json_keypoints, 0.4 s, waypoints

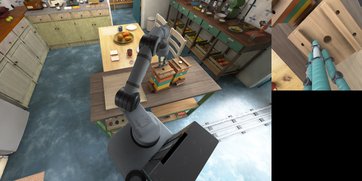R 380 -514 255, -5 -20 -98, -95 30 -2, 25. Base. Head -41 55. Camera -5 122 865, 43 -38 -82, -65 -76 0
{"arm": {"points": [386.2, -489.8, 372.7, 402.0, -520.7, 255.6, 358.9, -507.0, 254.9]}, "base": [0.0, 0.0, 0.000], "head": [-0.714, 0.959]}

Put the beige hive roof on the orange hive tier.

{"arm": {"points": [384.3, -490.1, 364.4, 387.5, -516.8, 247.0, 368.4, -510.9, 246.9]}, "base": [0.2, 0.3, 0.001], "head": [-0.707, 0.960]}
